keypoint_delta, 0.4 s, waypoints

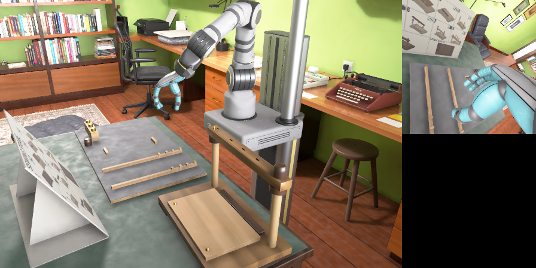R -102 346 959, 1 100 -1, -94 1 34, 44, tips 13 10 104, 20 68 105, 5 67 105. Base. Camera 620, 0 42 91, 100 0 0

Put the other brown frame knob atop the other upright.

R362532598506501511491500488t500500500i500501500m500500500 B500500500
